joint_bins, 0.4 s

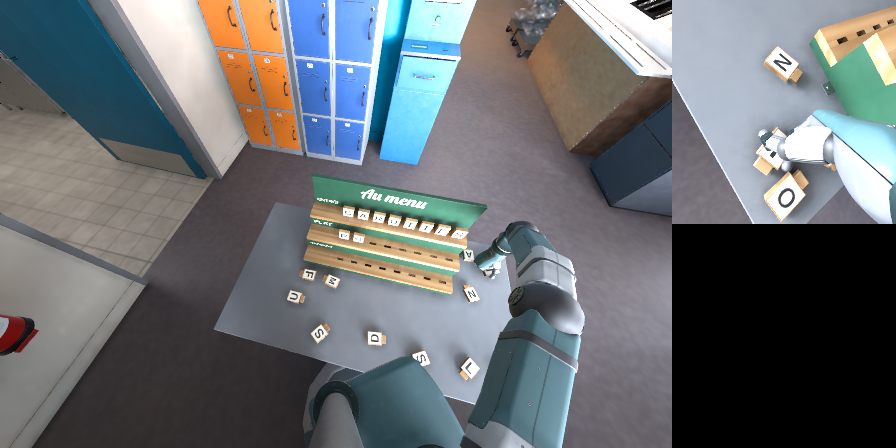R joints -34 78 45 58 -131, 634 339 9, 57 -16 -80, -78 20 -60, 0, tips 56 57 112, 20 42 64, 5 42 112. Torso joints 710. Base. Head 70 58. Camera -37 238 828, 18 50 -84, 94 -34 0

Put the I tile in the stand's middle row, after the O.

128 119 136 129 128 0 128 128 128 128 128 128 128 128 128 128 128 128 128 128 128
